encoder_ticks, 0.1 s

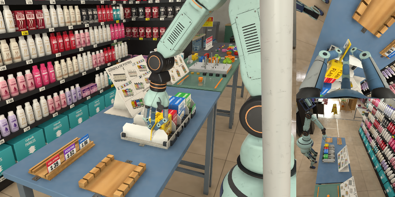R joints 3 2 132 5 31 -14, 349 -6 138, 12 4 -99, 98 13 12, 1, tips 0 -10 147, 7 4 146, -6 5 146. Torso joints 279. Base. Camera -90 718 565, 50 -79 -35, -85 -53 -3
2077,2074,3550,2106,2406,1887,1,0,-10,147,7,4,146,-6,5,146,279,0,0,2048

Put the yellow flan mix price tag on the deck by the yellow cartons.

2185,2031,3598,2121,2398,1770,0,1,0,141,-1,-3,141,3,-2,141,279,0,0,2048
